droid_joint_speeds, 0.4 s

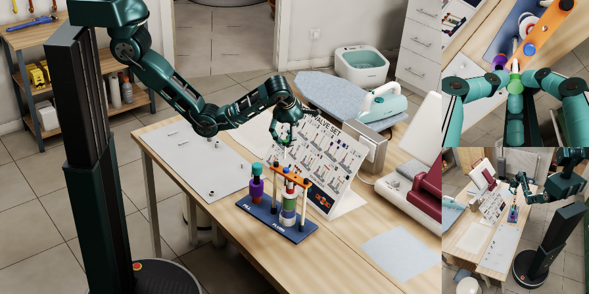R joints 5 38 93 37 -107 136, 572 24 339, -1 0 -100, -52 -85 0, 17, tips 0 -16 152, 14 8 152, -15 9 152. Torso joints 836. Base. Camera 620 -1556 1431, -14 80 -58, 99 16 -1

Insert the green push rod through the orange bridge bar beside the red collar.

[0.19, 0.19, -0.60, -0.03, 0.30, -0.31, 0.99, 0.000, 0.000, 0.000, 0.000, 0.000, 0.000, 0.000, 0.000, 0.000, 0.000, 0.000, 0.000, 0.000]
